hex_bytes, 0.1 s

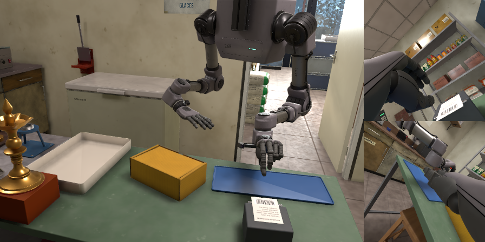R 85 534 1275, 26 92 -30, 60 -39 -69, 30, tips 55 104 74, 30 143 97, 5 154 102, -20 144 97, -44 122 85. L 273 458 822, -12 50 -86, 7 86 50, 24, tips 15 -28 125, 22 -66 125, 5 -66 126, -11 -40 66, -27 -37 59. Base. Camera 607, 1 35 94, 100 -3 0

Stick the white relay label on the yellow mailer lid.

800800800800800800B1180080080080080080080080080080080080080080080080087E890800800800BFD800800800800800800800800800800800800800800800800800800
